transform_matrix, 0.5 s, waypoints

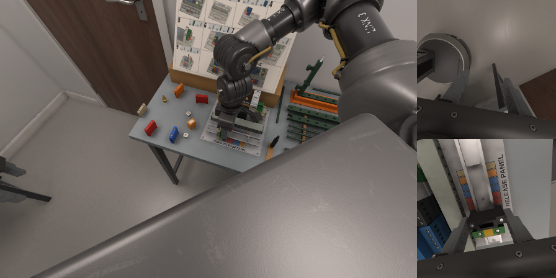R 392 -243 835, 0 0 -100, -70 71 0, 59. L 399 320 975, -1 0 -100, 100 0 -1, 57. Base. Camera 109 -29 1389, 43 -21 -88, -44 -90 0
right matrix: -0.713 -0.701 -0.001 0.392 -0.701 0.713 -0.002 -0.243 0.002 -0.001 -1.000 0.835; gripper: 0.059
left matrix: -0.002 1.000 -0.007 0.399 1.000 0.002 0.003 0.320 0.003 -0.007 -1.000 0.975; gripper: 0.057
base: 0.000 0.000 0.000

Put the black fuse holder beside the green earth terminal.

right matrix: -0.713 -0.702 -0.002 0.392 -0.702 0.713 -0.003 -0.243 0.003 0.000 -1.000 0.835; gripper: 0.074
left matrix: -0.002 1.000 -0.007 0.400 1.000 0.002 0.003 0.320 0.003 -0.007 -1.000 0.975
